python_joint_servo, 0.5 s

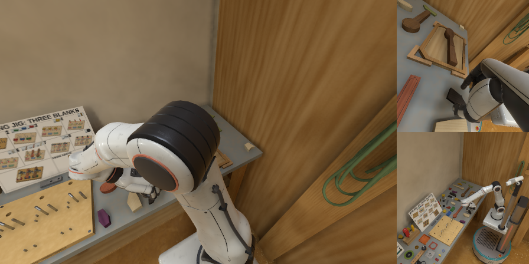R joints -37 13 116 -53 100 121, 412 136 34, -1 -3 -100, -28 -96 3, 28, tips 22 32 176, 22 101 178, 9 62 105, -14 57 94, -30 56 84. Torso joints 469. Base. Camera 15 117 671, 66 -36 -66, -48 -88 0
arm.servo_j([-0.639, 0.233, 2.027, -0.928, 1.751, 2.117])
arm.gripper.move(0.028)
arm.move_thumb(0.022, 0.032, 0.176)
arm.move_index(0.022, 0.101, 0.178)
arm.move_middle(0.009, 0.062, 0.105)
arm.move_ring(-0.014, 0.057, 0.094)
arm.move_little(-0.030, 0.056, 0.084)
torso.move(0.469)
base.move(0.000, 0.000, 0.000)

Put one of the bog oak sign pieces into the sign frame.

arm.servo_j([-0.636, 0.233, 2.029, -0.919, 1.741, 2.121])
arm.move_index(0.021, 0.101, 0.178)
